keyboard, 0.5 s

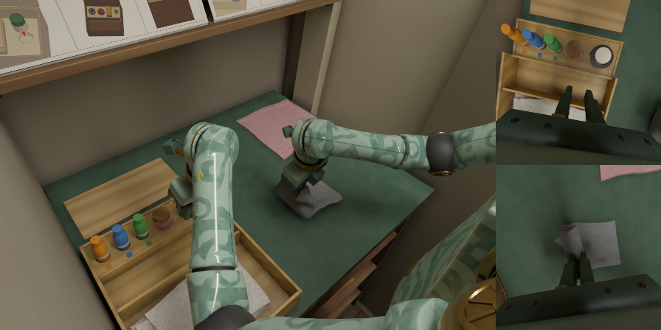R 159 613 575, 3 96 26, 75 -20 63, 7. L -95 554 438, -24 96 13, 76 10 64, 24. Base. Camera 1495, 3 69 72, 100 -4 0

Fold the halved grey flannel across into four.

R> d62 f21 w51 k1 e1 l1 x2
